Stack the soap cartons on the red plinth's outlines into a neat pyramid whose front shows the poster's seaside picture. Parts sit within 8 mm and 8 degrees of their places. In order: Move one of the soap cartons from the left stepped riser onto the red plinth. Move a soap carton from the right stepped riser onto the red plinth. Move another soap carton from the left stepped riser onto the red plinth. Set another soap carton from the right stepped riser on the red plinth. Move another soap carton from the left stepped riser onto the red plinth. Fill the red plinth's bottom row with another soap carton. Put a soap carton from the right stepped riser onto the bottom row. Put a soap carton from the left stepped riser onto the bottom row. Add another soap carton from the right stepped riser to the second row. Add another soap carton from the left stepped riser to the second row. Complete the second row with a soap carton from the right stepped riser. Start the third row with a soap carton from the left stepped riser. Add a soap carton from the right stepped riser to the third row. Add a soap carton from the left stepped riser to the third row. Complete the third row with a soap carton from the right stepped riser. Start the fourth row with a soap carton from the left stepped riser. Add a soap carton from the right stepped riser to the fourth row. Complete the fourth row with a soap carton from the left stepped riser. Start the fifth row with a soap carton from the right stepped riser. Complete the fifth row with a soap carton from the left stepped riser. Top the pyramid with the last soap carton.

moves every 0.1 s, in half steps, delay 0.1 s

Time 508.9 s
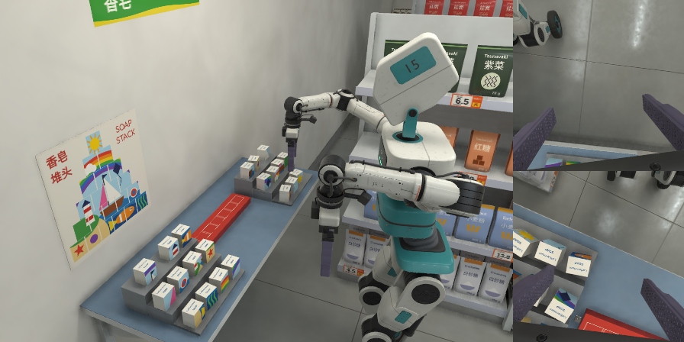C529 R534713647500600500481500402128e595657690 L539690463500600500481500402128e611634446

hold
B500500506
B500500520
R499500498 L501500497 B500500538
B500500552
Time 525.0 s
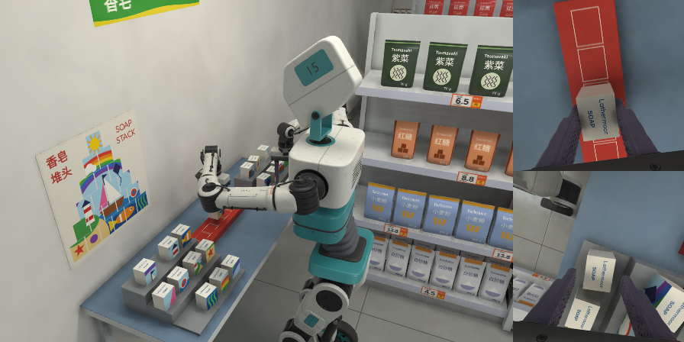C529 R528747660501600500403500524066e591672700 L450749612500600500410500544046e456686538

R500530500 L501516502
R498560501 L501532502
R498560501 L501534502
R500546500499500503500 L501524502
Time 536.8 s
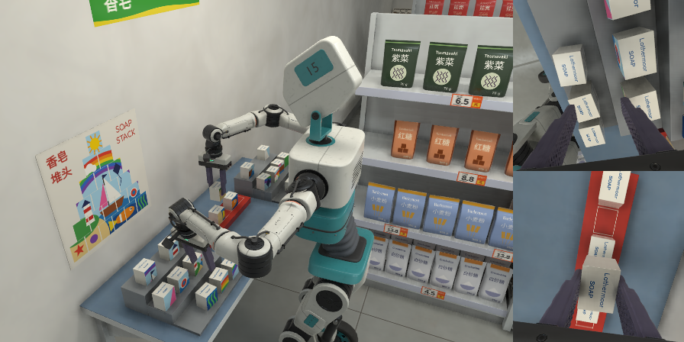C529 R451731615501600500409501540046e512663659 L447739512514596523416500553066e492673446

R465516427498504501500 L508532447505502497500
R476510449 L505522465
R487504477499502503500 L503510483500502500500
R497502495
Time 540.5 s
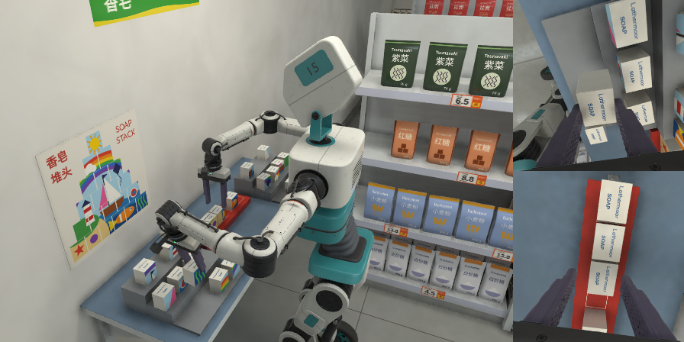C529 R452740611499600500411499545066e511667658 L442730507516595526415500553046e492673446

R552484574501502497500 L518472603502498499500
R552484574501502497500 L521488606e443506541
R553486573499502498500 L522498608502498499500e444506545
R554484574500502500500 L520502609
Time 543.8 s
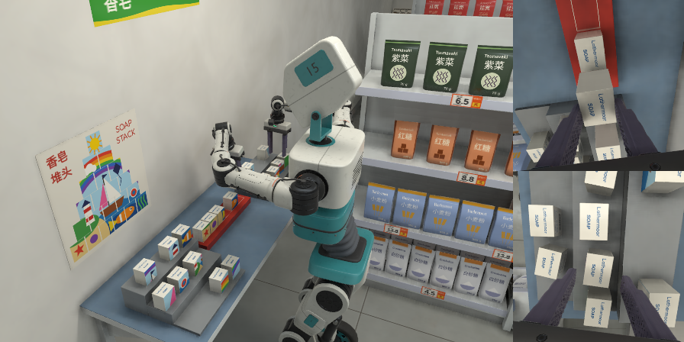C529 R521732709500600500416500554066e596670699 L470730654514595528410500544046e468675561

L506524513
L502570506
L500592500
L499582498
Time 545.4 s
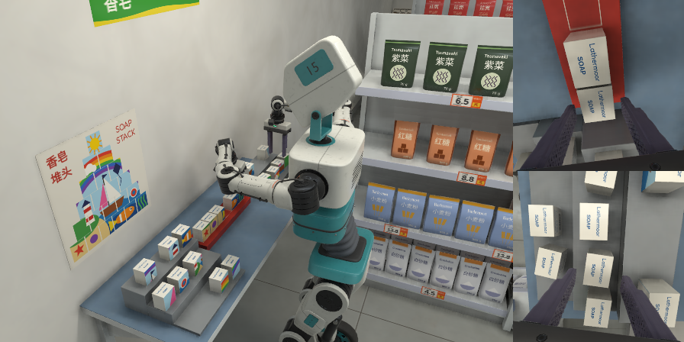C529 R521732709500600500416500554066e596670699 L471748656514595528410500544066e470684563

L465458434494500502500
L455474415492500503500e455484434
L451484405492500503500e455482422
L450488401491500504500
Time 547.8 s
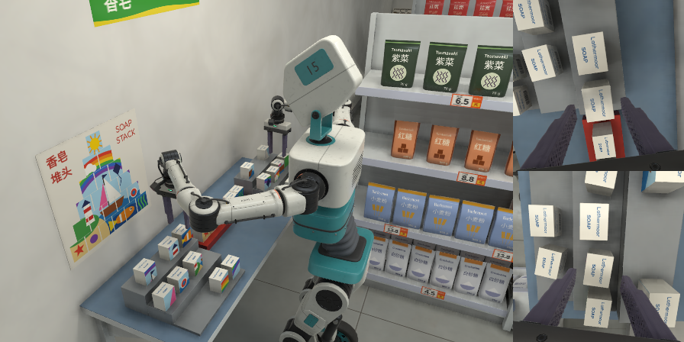C529 R521732709500600500416500554066e596670699 L421727557500600500410500544066e455671491

L501546502
L503562501
L503556501
L501538502500500500500
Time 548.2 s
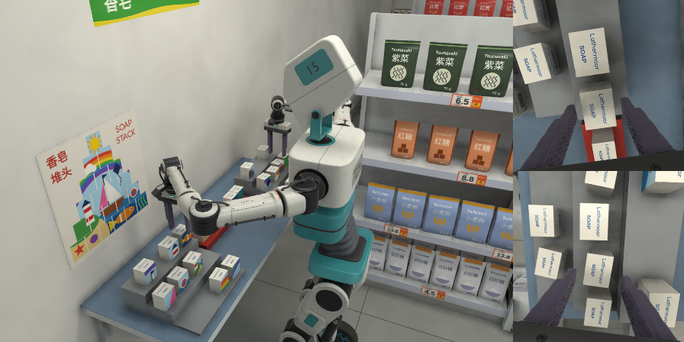C529 R521732709500600500416500554066e596670699 L421735557500600500410500544066e455674490

L501522502
L500512500
L500504500
hold
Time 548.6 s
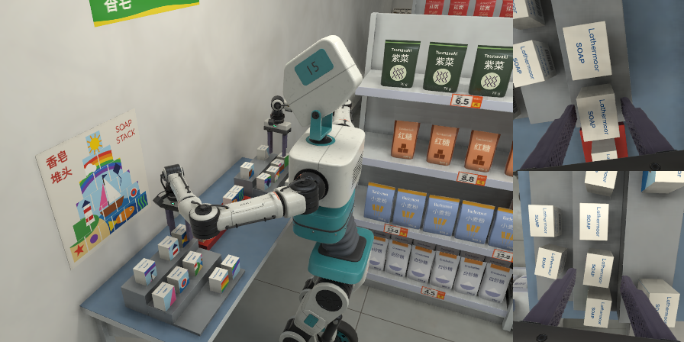C529 R521732709500600500416500554066e596670699 L422741557500600500410500544066e455677490

L500500500500500500474
L500500500
hold
hold
hold
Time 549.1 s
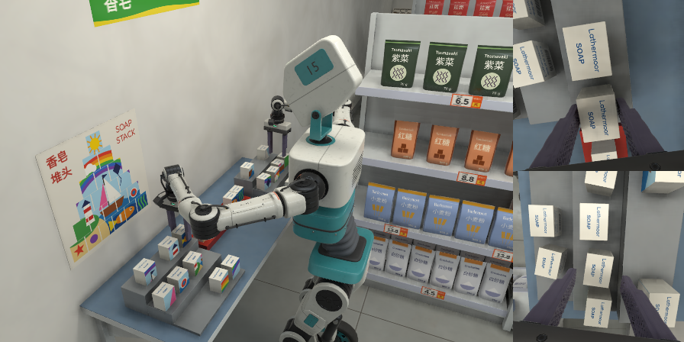C529 R521732709500600500416500554066e596670699 L422741557500600500410500544046e455677490

hold
L501496502500500500493
L503476505500500500504
L507458514
L519460540e490478528
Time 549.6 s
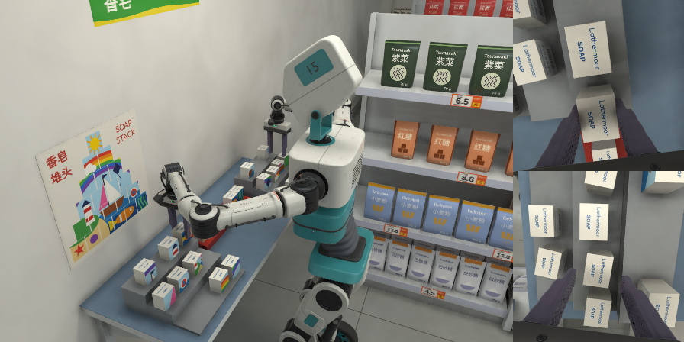C529 R521732709500600500416500554066e596670699 L422738558500600500410500544046e455676490

L533472567
L542486585
L548498593
L550504596
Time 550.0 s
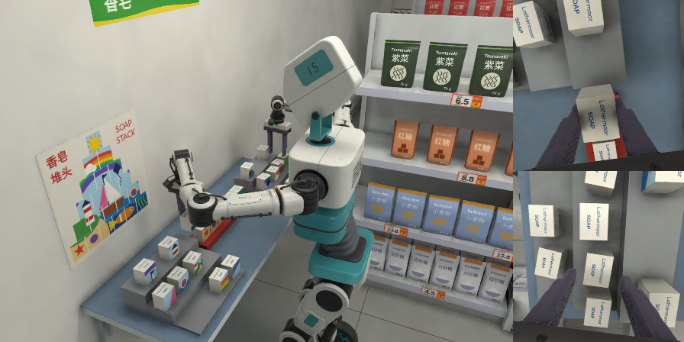C529 R521732709500600500416500554066e596670699 L430733573500600500410500544046e453673500

L550502599e495498585
L550502599e500496587
L551502598e506498588
L550504596e512500590
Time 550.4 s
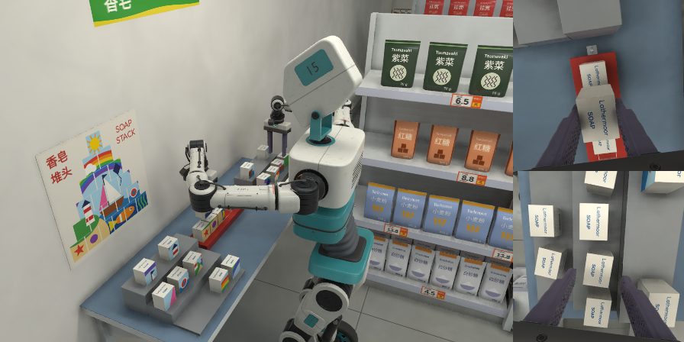C529 R521732709500600500416500554066e596670699 L441734595500600499410501544046e452673519

L548504598e518500591
L548504598e525500591
L547502591e533496589
L539500573
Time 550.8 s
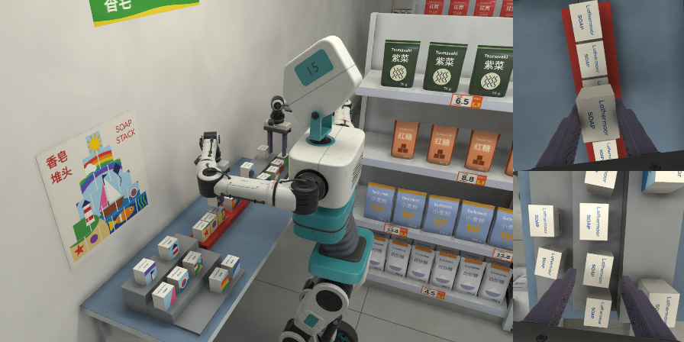C529 R521732709500600500416500554066e596670699 L452735617500600499410501544046e456673540

L527500552
L512500525
hold
L500500500
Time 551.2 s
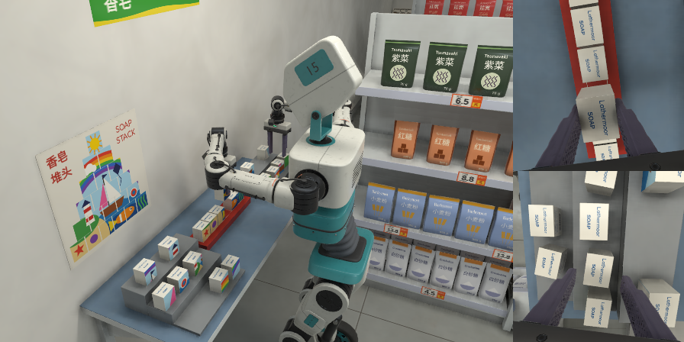C529 R521732709500600500416500554066e596670699 L456735626500600500410500544046e461673552

hold
R500504500 L500506500
R500530500 L500546500
R502558499499502498500 L500586500
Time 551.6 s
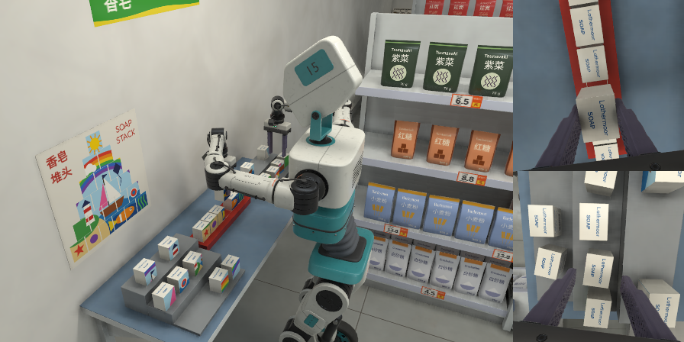C529 R521733709500600500416499554066e596670699 L456737626500600500410500544046e461673551

R500560500 L500590500
R500546500 L501570502
R500530500 L500544500e503518501
R500518500 L500526500e501504502
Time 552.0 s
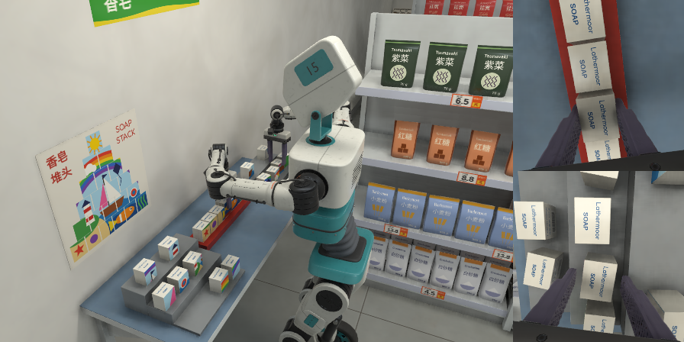C529 R521745709501600500416501555066e595672699 L457755626500600500410500544046e462683552

L500510500e500502500
hold
hold
R500500500500500500474 L500502500500500500520
hold
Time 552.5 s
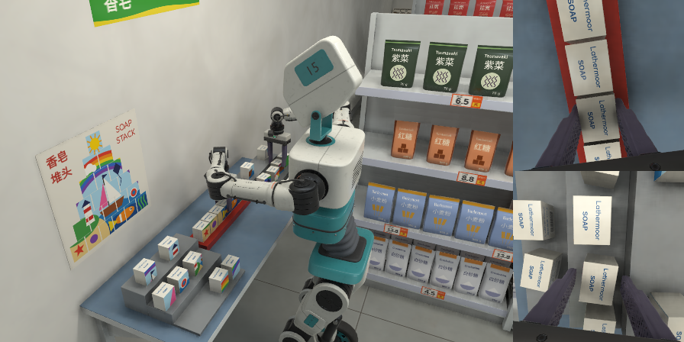C529 R521747709501600500416501555066e595672699 L457757626500600500410500544046e462684552

hold
L500500500
hold
hold
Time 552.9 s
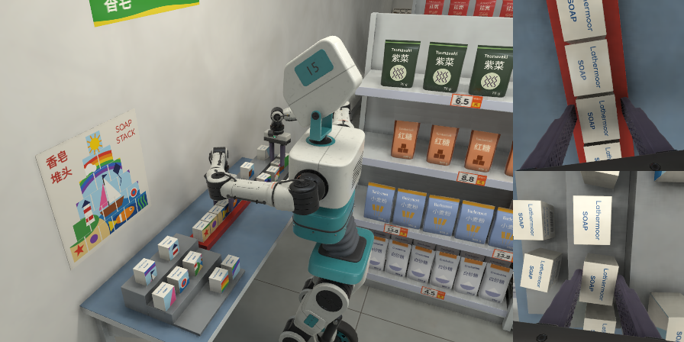C529 R521747709501600500416501555046e595672699 L457757626500600500410500544066e462684552

R500494500500500500493 L500496500
R499472498500500500504 L500478500
R498442497 L498456497
R493416490 L496440486
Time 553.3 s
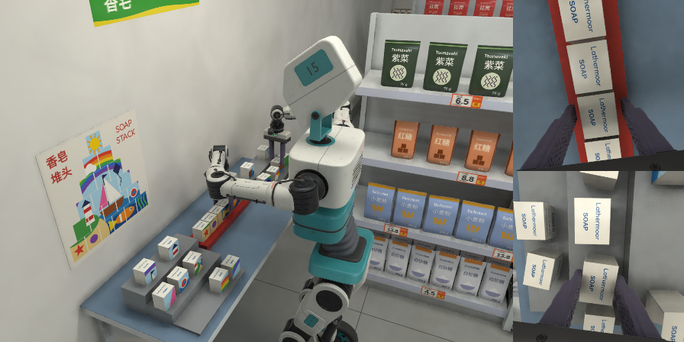C529 R521742709501600500416501555046e595672699 L457753626500600500410500544066e462683551

R484406480500498500500 L494438473
R468418459e469474504 L489452447499498498500
R454438442500498500500e453472505 L483472427
R444458427500496500500e440474504 L479488415500498500500
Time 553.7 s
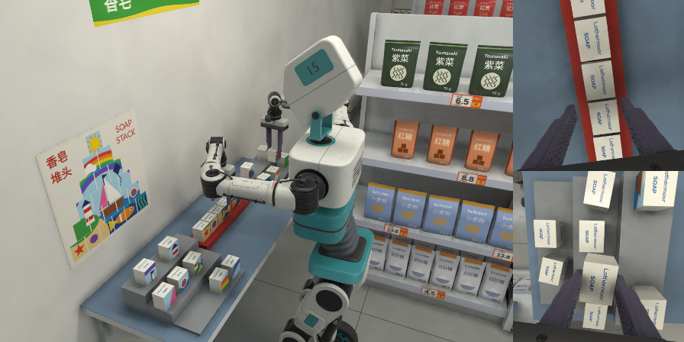C529 R516724703500600500416500554046e592668700 L455742618500600500410500543066e458677545

R437472417 L480494410
R435476414500498500500 L479496408499498498500e480492410
R435478414500496500500 L479496408
R433478415 L478496409499498498500
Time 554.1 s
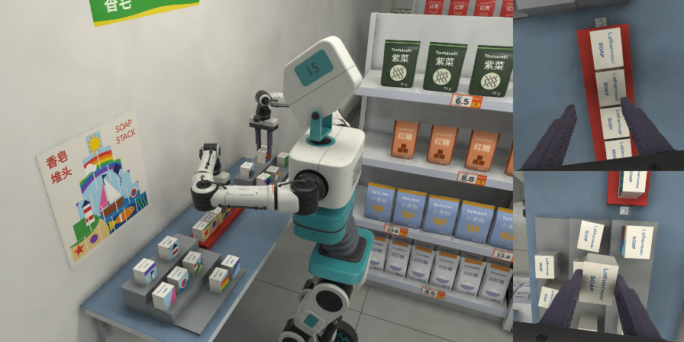C529 R504718687500600500415500553046e577663700 L451740600500600501409499542066e452676525

R433480415498496501500 L480496410499496498500
R433490415498496501500e417476476 L479496408
R435502414498496501500e415480470 L479496408497498499500
R435514414e417490466 L479496411
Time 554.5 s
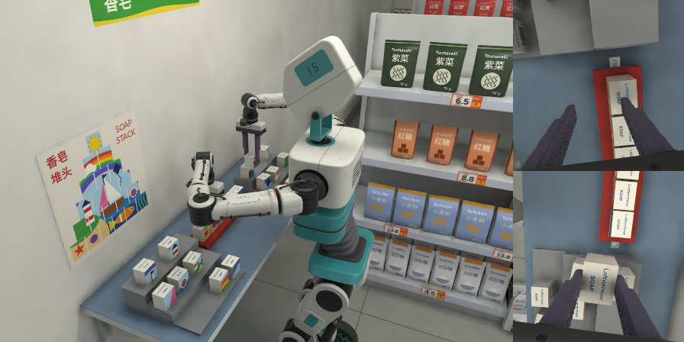C529 R488715665501600500413501550046e558658696 L445739578500600501408500540066e452676505

R436524415499496503500e419498462 L479496411499498498500
R434528416 L478494409500498500500
R434528416500496500500 L479494408498498501500
R436528415500496500500 L479496408497498499500
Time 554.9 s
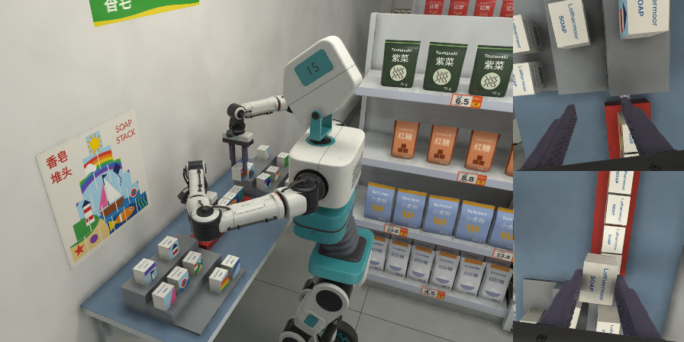C529 R474720646501600500412501548046e539657687 L441738557500600501408500539066e457675486

R436530415499496503500 L479496411499498498500
R436530418 L480496412500498500500
R439528423499498503500 L482496416500498500500
R451522437 L484496433
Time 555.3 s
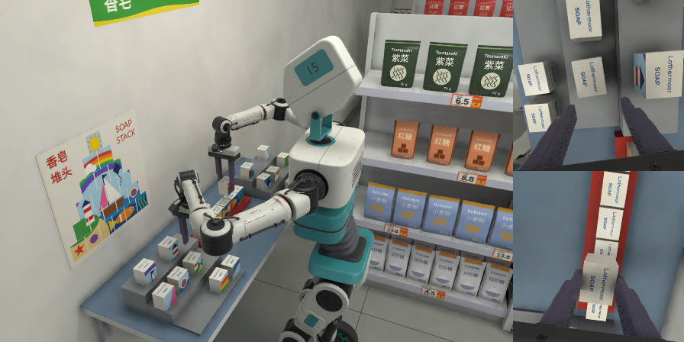C529 R460727627501600500411501545046e522659673 L436737538500600501407500537066e465675470

R467514457501498502500 L489496455497498499500
R482506481 L494498477
hold
R500498500498500501500
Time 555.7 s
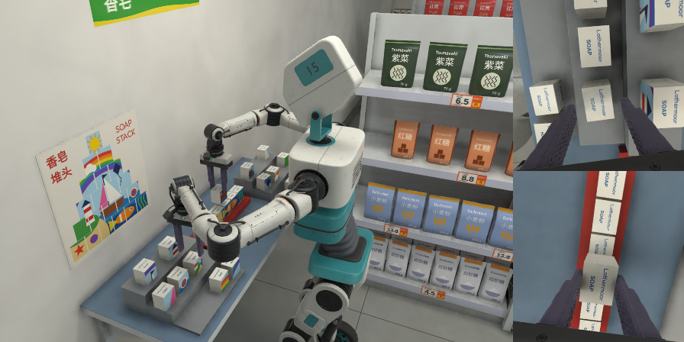C529 R453730619500600501410500544046e514661663 L434737529500600500407500536066e470675463

L500500500
R500500500
hold
R499500503
hold
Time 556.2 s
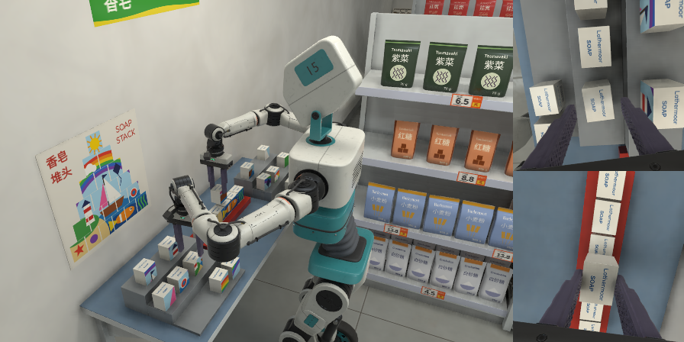C529 R453730619500600500410500544046e514662663 L434737529500600499407501536066e470675464

hold
hold
R500516500 L501530502
R500532500 L501560502e502506496
R500532500 L501562502e502510499
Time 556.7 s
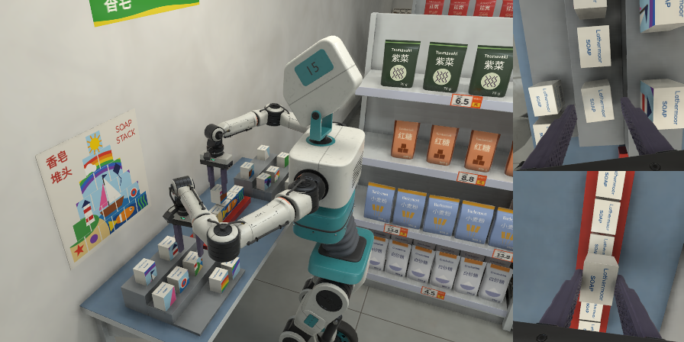C529 R453731619500600500410500544046e514662663 L434739529500600499407500536066e470676464

R500524500 L500546500501500502500e502510499
R500516500 L502530499
R500508500 L500516500
R500502500
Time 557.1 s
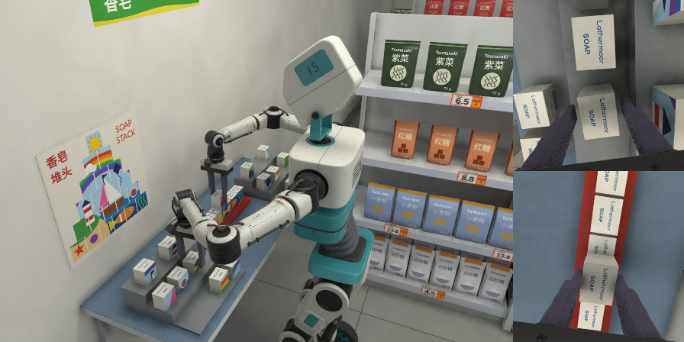C529 R453737619500600500410500544046e514665663 L435750529500600500407500537066e470677463

L500502500
R500502500500500500520 L500500500500500500474
hold
hold
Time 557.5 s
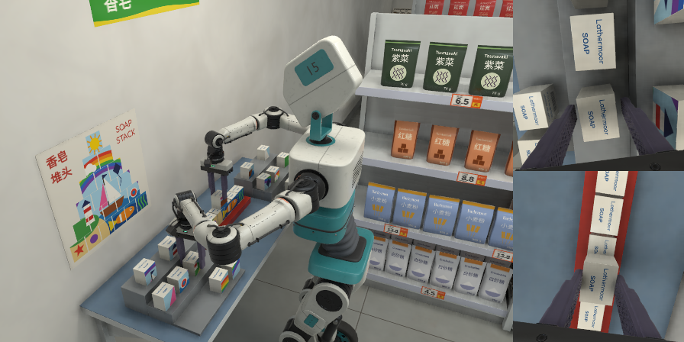C529 R453737619500600500410500544046e514665663 L435751529500600500407500536066e470678464

hold
hold
hold
R500496500 L500496500500500500493
R501480502 L502478503500500500504
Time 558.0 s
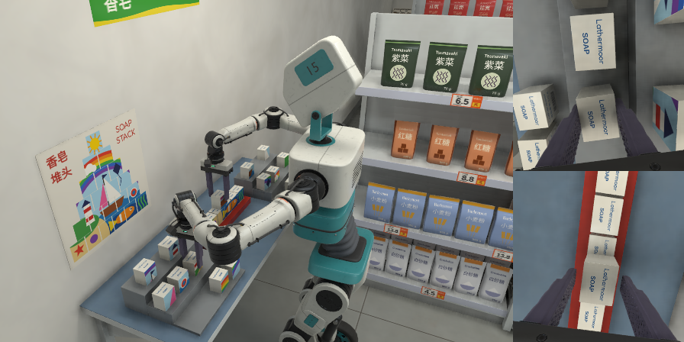C529 R453737619500600500410500544066e514665663 L435751529500600500407500536046e470678464

R502460503 L502456511
R508450516 L504442531500502500500
R516454535 L508438555
R526472557 L510442575500502500500
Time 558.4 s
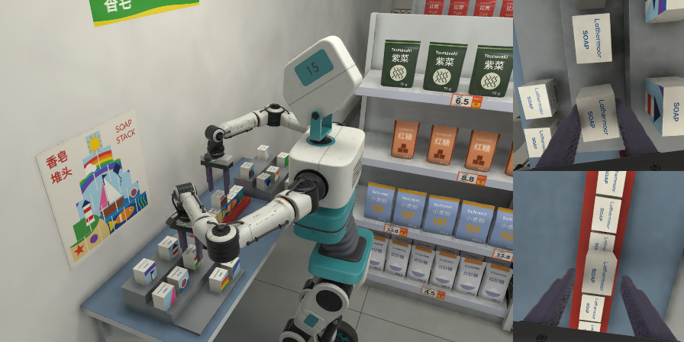C529 R454730621500600500410500544066e515662665 L435743532500600500407500537046e469676465

R535490573e547488555 L515452587500502500500
R538498583 L516464593500504500500
R540500584 L516472595
R541502583 L514476596500502500500
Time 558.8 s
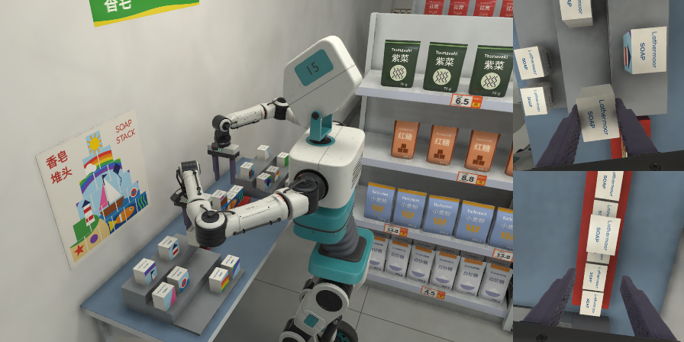C529 R461726636500600500410500544066e525659676 L438732551500600500408500539046e459673479

R541502583 L515478598502502499500e473480585
R540502584 L515478598503504501500
R540500584 L515478598501504502500
R540500584 L515478598
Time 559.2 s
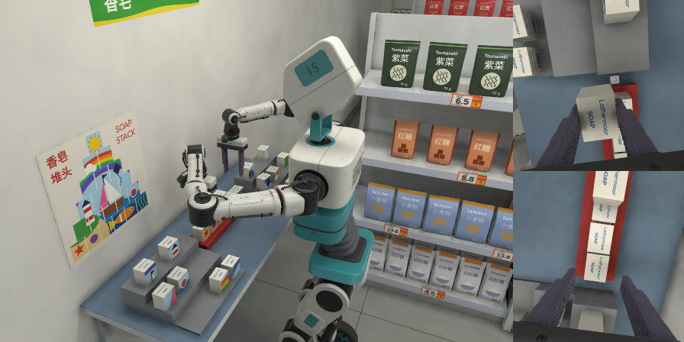C529 R469727652500600500410500544066e538661687 L441728570501600500408501540046e453670499

R538500583 L515478598501502502500
R539500580e553500525 L516478595
R537500576e549496520 L515480591503502501500
R530500562e539502515 L511484570502504499500
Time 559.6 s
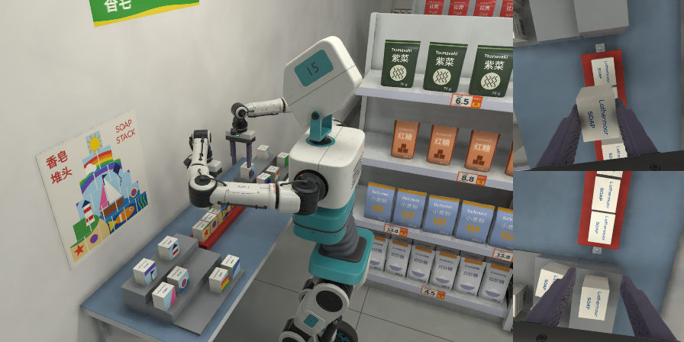C529 R478727673500600500410500544066e551662694 L445722594500600499409500542046e452667521

R521502542 L507488546
R511500519 L503494522501500502500
L502498506
hold
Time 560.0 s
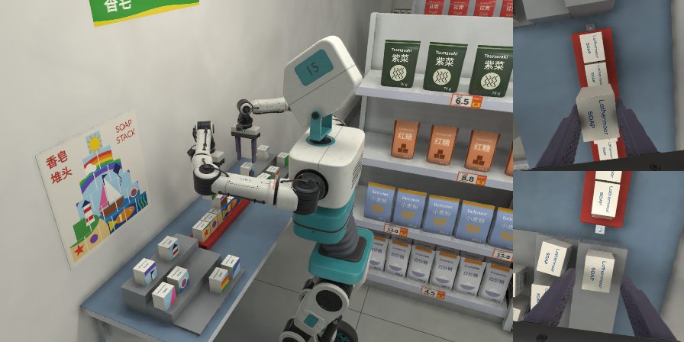C529 R483727683500600500410500544066e557663697 L446720605500600500410500544046e454665532

hold
R500532500 L500546500
R500560500500498500500 L500592500
R500562500 L500594500e497540495
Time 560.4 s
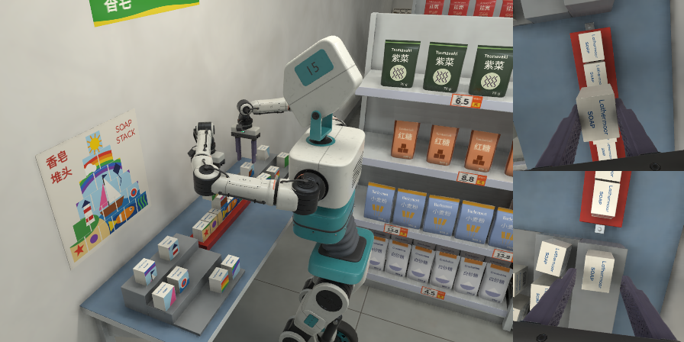C529 R483727683500600500410500544066e557664697 L446721605500600500410500544046e454667532

R500546500 L500570500
R502530499 L502544499
R500518500 L500526500
hold
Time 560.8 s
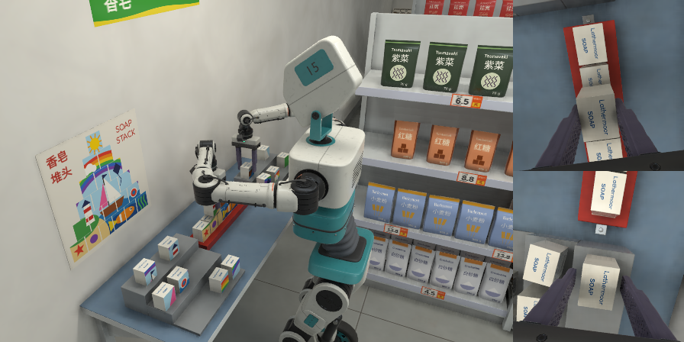C529 R483740683500600500410500543066e557668697 L446740605500600500410500544046e453675531

L500502500
hold
R500500500500500500474 L500502500500500500520
hold
hold
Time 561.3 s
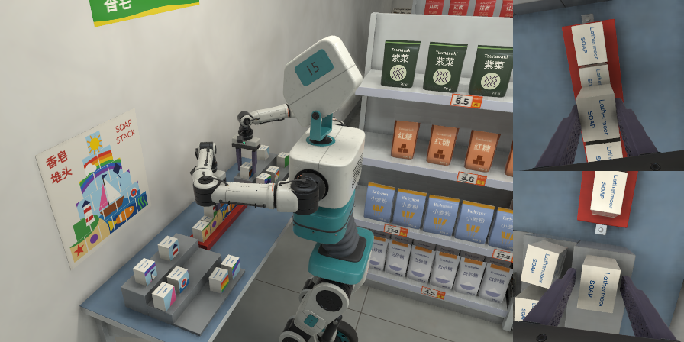C529 R483741683500600500410500543066e557668697 L446741605500600500410500544046e453676531

hold
hold
hold
R500492500500500500493 L500486500
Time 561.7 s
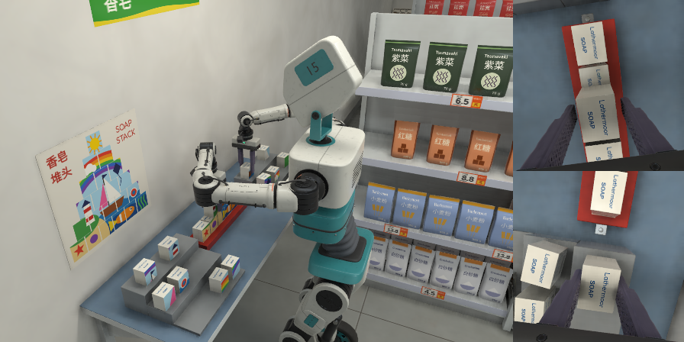C529 R483741683500600500410500543046e557668697 L446742605500600500410500544066e453676531

R499478498500500500504 L500462500
R494462492 L498442489
R490456478 L494434470502500499500
R483460463 L487446448503500498500
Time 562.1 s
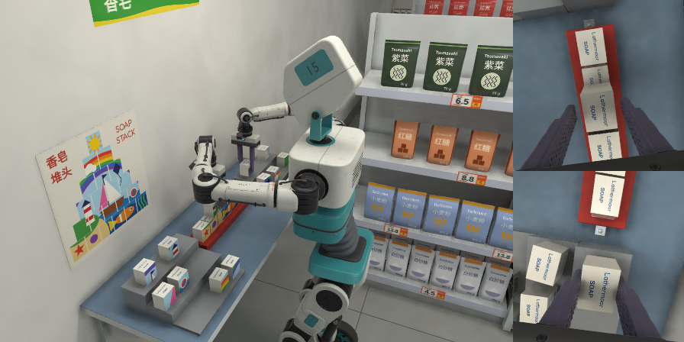C529 R482735682500600500410500544046e556667697 L446733604500600500410500544066e453673530

R474470447 L482472423503500498500
R470478438 L478490406503500498500e494498405
R469480432 L477500400504500495500e501500398
R469480432e454482475 L477502400504500495500
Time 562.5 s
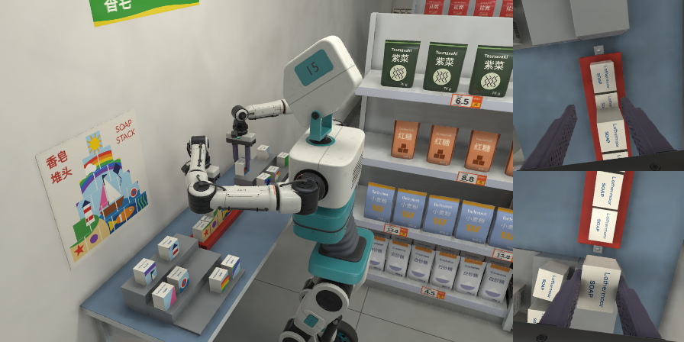C529 R477729670500600500410500543046e549664694 L442727586501600504410499544066e452670513

R469482432e456480474 L477502400503500498500
R469482432 L477500400503500498500
R469484432 L478502399503500498500
R467482433 L477500400503500498500
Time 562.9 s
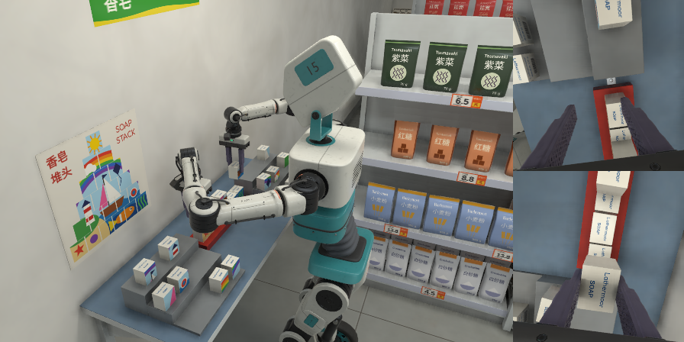C529 R470725654501600500410500543046e539660688 L437727564503600507410500543066e455671490

R469482432 L477500400502500496500
R471482435 L477502400504500495500
R472484440 L477504400505500497500
R477486451 L478510402503500498500
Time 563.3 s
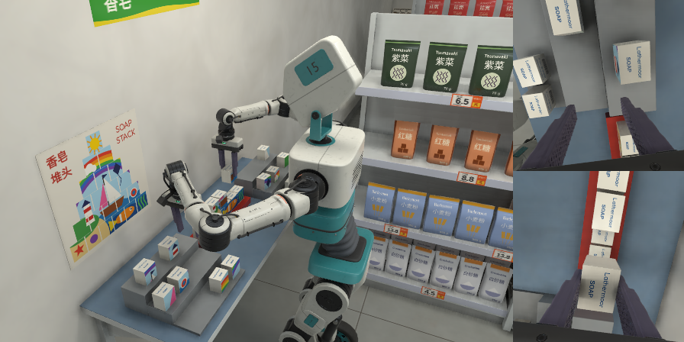C529 R463722640501600500410500544046e529658679 L432727542505599511410500544066e464673472

R484492465 L477518405503498498500
R491496482 L478526406503498498500
R496498493 L479534408503500498500
L482534423
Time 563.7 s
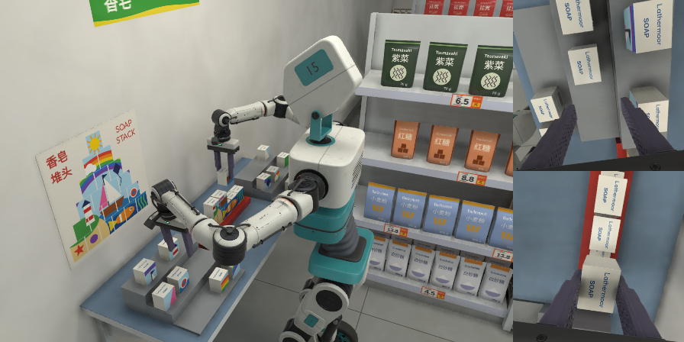C529 R460720633500600500410500544046e523657674 L427732520507599515410500543066e474674459

L485526442500500500500
L491514465500500500500
L497506485
hold
